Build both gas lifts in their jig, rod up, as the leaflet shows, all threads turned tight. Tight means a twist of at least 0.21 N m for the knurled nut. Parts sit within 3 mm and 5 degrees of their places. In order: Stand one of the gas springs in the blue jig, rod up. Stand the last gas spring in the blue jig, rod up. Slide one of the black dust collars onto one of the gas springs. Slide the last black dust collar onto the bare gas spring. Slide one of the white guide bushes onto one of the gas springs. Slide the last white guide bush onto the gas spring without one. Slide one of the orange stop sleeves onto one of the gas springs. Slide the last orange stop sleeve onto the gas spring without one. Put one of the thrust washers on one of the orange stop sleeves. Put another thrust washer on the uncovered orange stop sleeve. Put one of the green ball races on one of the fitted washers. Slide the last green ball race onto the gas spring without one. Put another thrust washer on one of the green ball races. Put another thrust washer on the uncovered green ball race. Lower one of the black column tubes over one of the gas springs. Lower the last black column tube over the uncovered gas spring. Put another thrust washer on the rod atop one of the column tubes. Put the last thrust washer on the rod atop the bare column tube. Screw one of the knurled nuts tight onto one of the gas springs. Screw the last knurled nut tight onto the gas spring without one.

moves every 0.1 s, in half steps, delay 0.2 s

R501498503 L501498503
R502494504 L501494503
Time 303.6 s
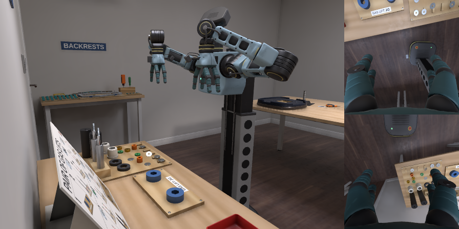C512 R481517556500600500535500406112t519434631i519566631m481566631r481434631e477474632 L534520479500600500465500594112t519566631i519434631m481434631r481566631e601499467

R502482504e501484498 L501480503e500482500
R502464504e501468498 L502462504e498466499
R501444503e501452498 L502444504e497450498
R501438503e501446498 L502438504e497444498
R501438503e501444498 L501438503e498442499
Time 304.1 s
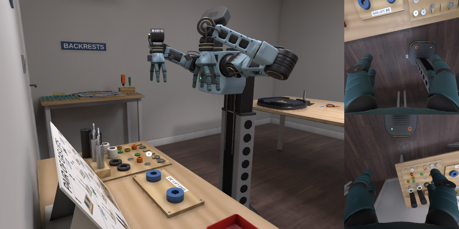C512 R481515556500600500535500406112t519434631i519566631m481566631r481434631e477472632 L534518479500600500465500594112t519566631i519434631m481434631r481566631e601497466

R501442503e501446498 L501442503e498442499
R501448503e499448497 L501448503e500446500
R501446503e499446497 L501446503e500446500
R502450504e498446499 L502448504e502446501
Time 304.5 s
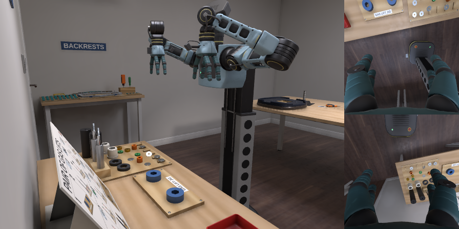C512 R481505556500600500534500406112t519434631i519566631m481566631r481434631e478463632 L534508479500600500465500594112t519566631i519434631m481434631r481566631e600488466

R502460504e497452501 L502458504e503452502
hold
hold
hold
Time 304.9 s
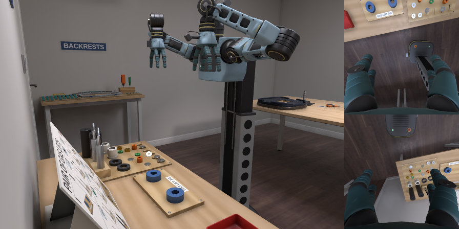C512 R481497556500600500535500406112t519434631i519566631m481566631r481434631e477454632 L534500479500600500465500594112t519566631i519434631m481434631r481566631e601480466

hold
hold
hold
B500501500
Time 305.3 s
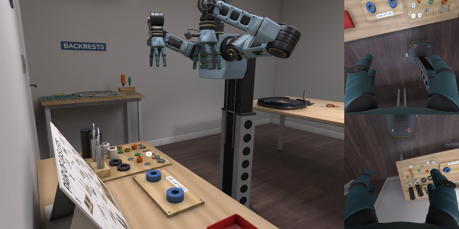C512 R481497556500600500534500406112t519434631i519566631m481566631r481434631e477453632 L534499479500600500465500594112t519566631i519434631m481434631r481566631e601478467

B502506502
B506513504
B509521506
B512529508
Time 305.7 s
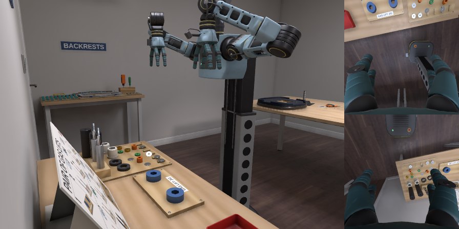C512 R481496555500600500535500406112t519434631i519566631m481566631r481434631e477453631 L534498478500600500465500594112t519566631i519434631m481434631r481566631e601478466

B515537510
B518543511
R504498498 L504500498 B520549513
B522554514
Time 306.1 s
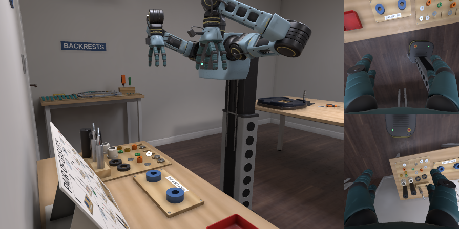C512 R481496538500600500537500407112t519434631i519566631m481566631r481434631e476453616 L536499462500600500463500593112t519566631i519434631m481434631r481566631e604478454

B524558516
B525560516
B525562517
B525563517
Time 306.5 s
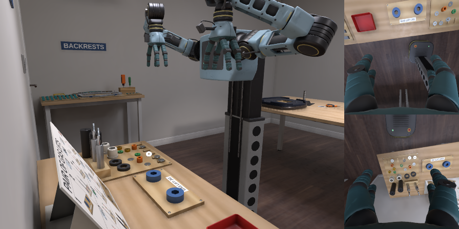C512 R483496509500600500541500409112t519434631i519566631m481566631r481434631e474453588 L541499436500600500459500591112t519566631i519434631m481434631r481566631e608478431

B525563518
B525562517
B524560516
B523557515
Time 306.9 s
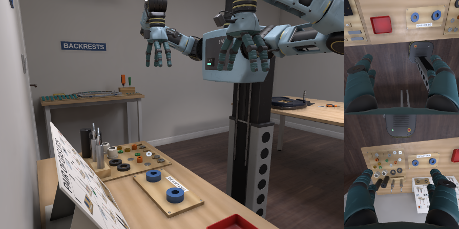C512 R487496476500600500546500411112t519434631i519566631m481566631r481434631e474453555 L549499405500600500454500589112t519566631i519434631m481434631r481566631e616478405

B522552514
B520547513
B517540511
B514534509
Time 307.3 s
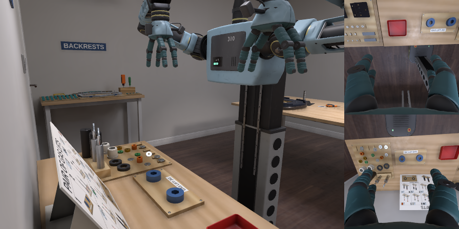C512 R492496446500600501549500413112t519434631i519566631m481566631r481434631e475453524 L556499379500600500451500587112t519566631i519434631m481434631r481566631e624478381

B511527507
B508519505
B504511503
hold
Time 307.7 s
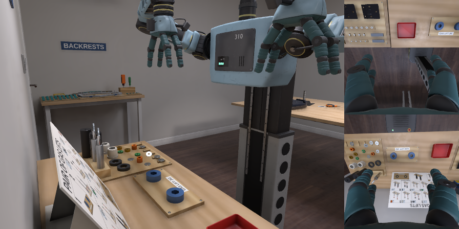C512 R495496431500600500551500414112t519434631i519566631m481566631r481434631e477453506 L561499365500600500449500586112t519566631i519434631m481434631r481566631e629478366

hold
hold
hold
hold
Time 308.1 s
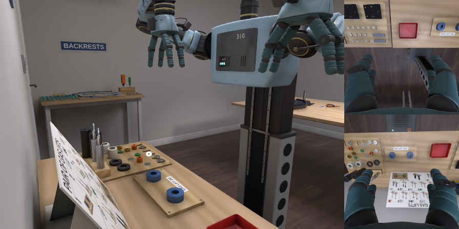C512 R496496429500600500552500414112t519434631i519566631m481566631r481434631e477453502 L562499363500600500448500585112t519566631i519434631m481434631r481566631e630478363

R501498498t500503500i500497500m500497500r500503500
Rt500512500i500488500m500488500r500512500
hold
Rt500511500i500489500m500489500r500511500
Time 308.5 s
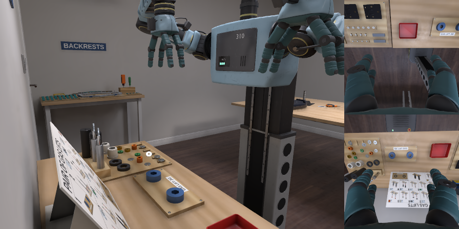C512 R496496428500600500552500415112t519436631i519564631m481564631r481436631e477453502 L562499362500600500448500585112t519566631i519434631m481434631r481566631e630478363

Rt500511499i500490499m500490499r500510499
Rt500511500i500489500m500489500r500511500
Rt500511500i500489500m500489500r500511500
Rt500511500i500488500m500488500r500512500
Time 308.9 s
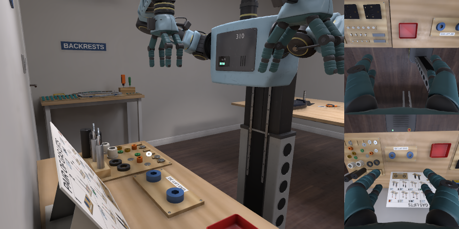C512 R495496428500600500552500414082t519452631i519550631m481550631r481450631e477452502 L562499363500600500448500585112t519566631i519434631m481434631r481566631e630478363

Rt500505500i500491500m500491500r500509500
R501498505t500504500i500496500m500496500r500504500
R502498508t500504499i500494499m500494499r500506499
R502498508t500502500i500498500m500498500r500502500
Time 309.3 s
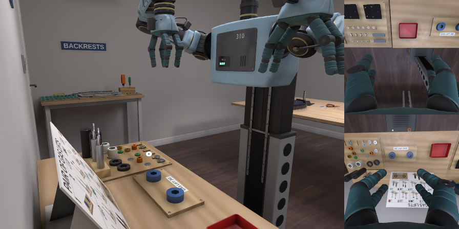C512 R495496428500600500552500415060t519463631i519539631m481539631r481461631e477452502 L562499362500600500448500585112t519566631i519434631m481434631r481566631e630478363

hold
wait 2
R498500503500502500500
R481506500498518499500
R443520499496548495500
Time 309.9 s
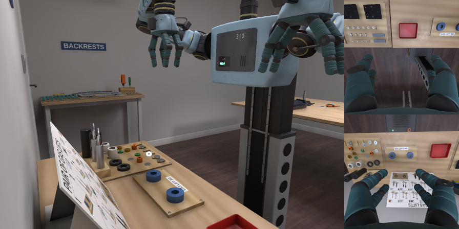C512 R496496429500600500552500415055t519465631i519536631m481536631r481464631e477452502 L562499362500600500448500585112t519566631i519434631m481434631r481566631e630478363

R392544499491590492500e473548526
R336574510492634490500e465568540
R291608535494668490500e461584554
R267638569501690491500e465590563
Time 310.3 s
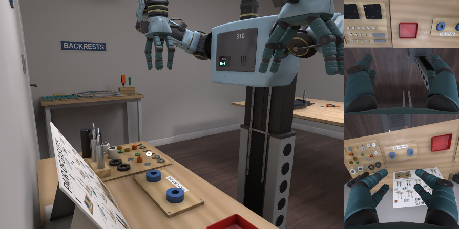C512 R491498428501600499540499408055t519465631i519536631m481536631r481464631e475455504 L562499362500600500448500585112t519566631i519434631m481434631r481566631e630478363

R269656605505692496500e469592568
R294660629512680500500e480586569
R335640635514650504500e487574562
R386606611513610505500e494550545
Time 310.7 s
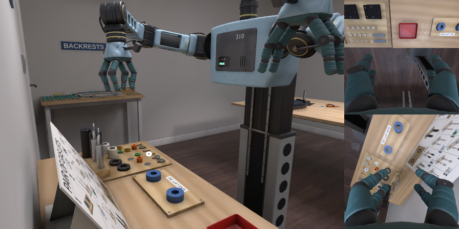C512 R459514433505600494453497412055t519465631i519536631m481536631r481464631e470469513 L562499362500600500448500585112t519566631i519434631m481434631r481566631e630478363

R434562573509566505500e498528527
R471530537
hold
hold
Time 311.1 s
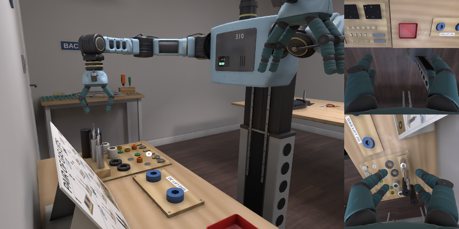C512 R434536452502600499404501471055t519465631i519536631m481536631r481464631e468478521 L562499363500600500448500585112t519566631i519434631m481434631r481566631e631478363

R501500503
hold
R501506503t500508500i500492500m500492500r500508500
R502526501t500512500i500488500m500488500r500512500
R503552499t500512500i500488500m500488500r500512500
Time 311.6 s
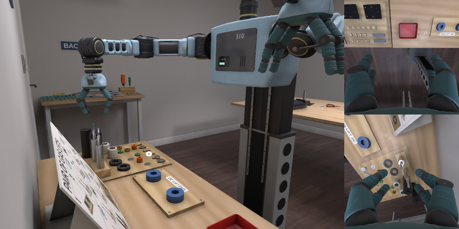C512 R431538455500600500402500480055t519465631i519536631m481536631r481464631e468478522 L562499362500600500448500585112t519566631i519434631m481434631r481566631e630478363

R503580499t500502499i500497499m500497499r500503499
R503600499t500509497i500485496m500485496r500515496
R503602499t500502500i500497500m500497500r500503500
R504596500t500511497i500484495m500484495r500516495
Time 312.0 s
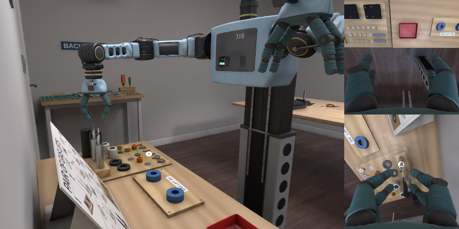C512 R431545454500600500402500480033t519476631i519525631m481525631r481475631e468481521 L562499363500600500448500585112t519566631i519434631m481434631r481566631e630478363

R503586502t500498501i500502501m500502501r500498501
R503580502t500504499i500493498m500493498r500507498
R501572503t500497502i500506502m500506502r500494502
R501558503e507522483
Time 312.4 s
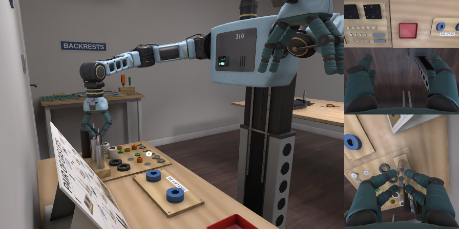C512 R432560454501600501402501480015t519483629i519514629m481514629r481486629e469489519 L562499362500600500448500585112t519566631i519434631m481434631r481566631e630478363

R501538503i500505502m500505502
Rr500497501
hold
hold
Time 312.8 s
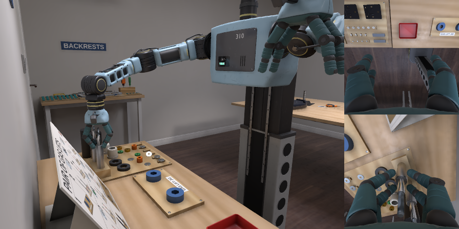C512 R432570454501600500402501480021t519481631i519518630m481518630r481482630e470493516 L562499362500600500448500585112t519566631i519434631m481434631r481566631e631478363

hold
R502498501
hold
R503498499
R503498499
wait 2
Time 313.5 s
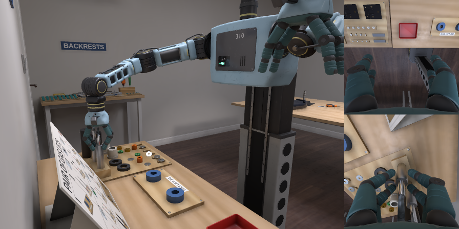C512 R432571454500600500402500480023t519480631i519520631m481520631r481480631e470493516 L562499362500600500448500585112t519566631i519434631m481434631r481566631e631478363

hold
Rt500505500i500495500m500495500r500504500
hold
Rt500505500i500495500m500495500r500504500
Rt500505500i500495500m500495500r500504500
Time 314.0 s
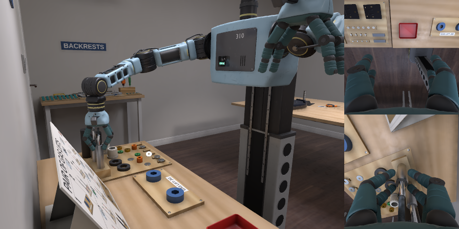C512 R432571454500600500402500480022t519481631i519519631m481519631r481480631e470493516 L562499362500600500448500585112t519566631i519434631m481434631r481566631e631478363

Rt500505500i500495500m500495500r500504500
Rt500505500i500495500m500495500r500504500
Rt500505500i500495500m500495500r500504500
Rt500505500i500495500m500495500r500504500
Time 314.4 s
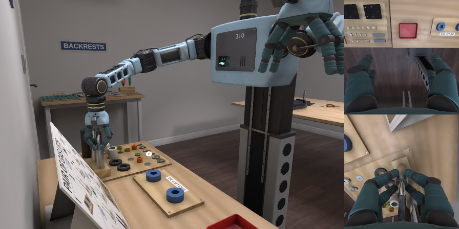C512 R432571454500600500402500480010t519487631i519514631m481514631r481485631e470493516 L562499362500600500448500585112t519566631i519434631m481434631r481566631e631478363

Rt500505500i500495500m500495500r500504500
Ri500495500m500494500r500505500
Rt500507497i500489495m500489495r500510496
Rt500516491i500476486m500475485r500523487
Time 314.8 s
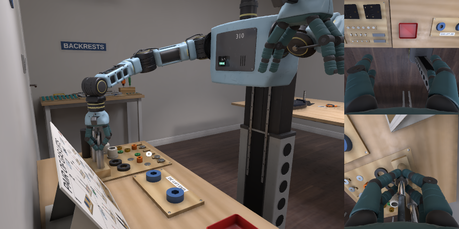C512 R432571454500600500402500480000t519493631i519509631m481510632r481489631e470493516 L562499362500600500448500585112t519566631i519434631m481434631r481566631e631478363

Rt500523484i500466474m500465474r500533476
Rt499525483i500464472m500465473r500534475
Rt499524484i500465473m500467474r500533476
Rt499524485m500467475
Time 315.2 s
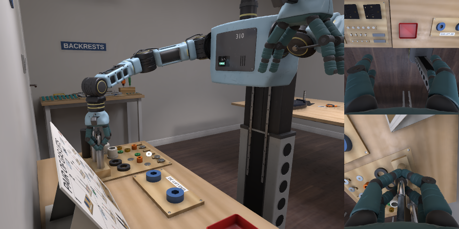C512 R432572454500600500402500480000t520496630i519506631m481504630r481494629e470493516 L562499362500600500448500585112t519566631i519434631m481434631r481566631e631478363

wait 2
R501494503
R501488503
R501478503
R502468501
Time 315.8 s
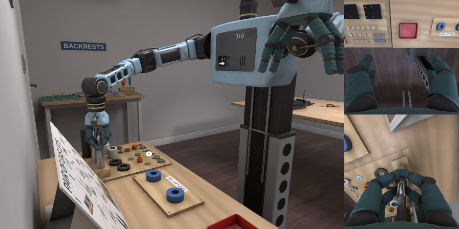C512 R432572454500600500402500480000t520496630i519506631m481504630r481494629e470493516 L562499362500600500448500585112t519566631i519434631m481434631r481566631e631478363

R502458501
R502448501
R501448503
R502462504
